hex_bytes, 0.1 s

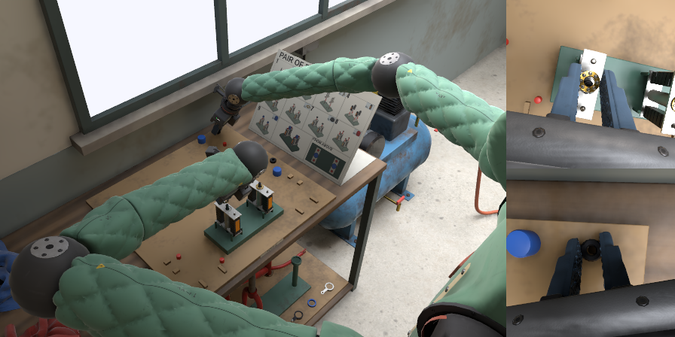R -136 1019 1356, -39 89 23, 52 0 86, 19. L -84 887 886, -32 89 33, 72 0 70, 21. Camera 1050, -1 66 75, 100 1 0

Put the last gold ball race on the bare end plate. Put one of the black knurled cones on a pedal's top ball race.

8027FE808800800800FFF7F4803803800800800FF8
